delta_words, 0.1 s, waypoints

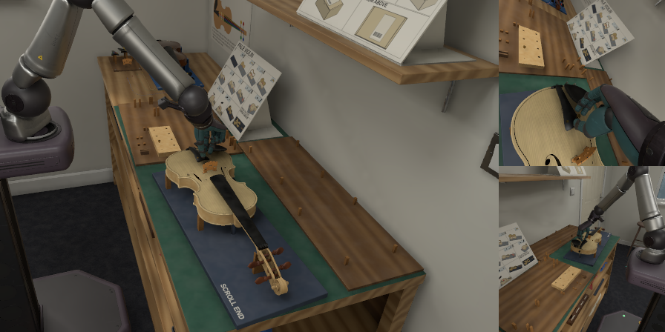R -81 638 1125, 1 100 0, 35 0 94, 14, tips 15 32 124, 24 61 125, 6 61 126, -10 40 66, -21 39 60. Base. Camera 775, 4 52 86, 100 -8 0

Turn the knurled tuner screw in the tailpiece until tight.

R down 1 near 1 ccw 23 open 1t499499500i500500500m501501500r500500500l500500500 B500501500
